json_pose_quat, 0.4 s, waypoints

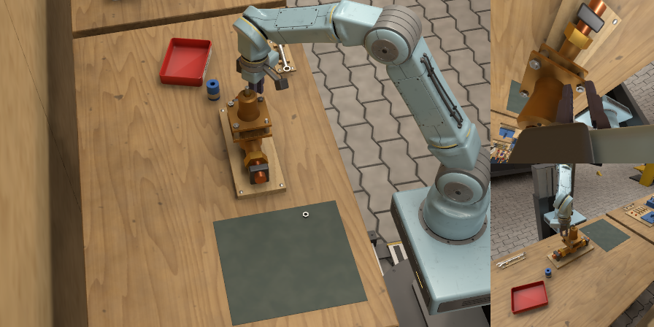R 498 -290 164, 6 7 -100, -70 -71 -9, 18. Base. Camera 693 1013 1480, -8 -64 -77, -98 18 -5
{"arm": {"position": [0.498, -0.290, 0.164], "rotation": [0.043, -0.924, 0.380, -0.013], "gripper": 0.018}, "base": [0.000, 0.000, 0.000]}

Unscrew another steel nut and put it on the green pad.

{"arm": {"position": [0.490, -0.283, 0.154], "rotation": [0.011, -0.884, 0.468, 0.000]}}
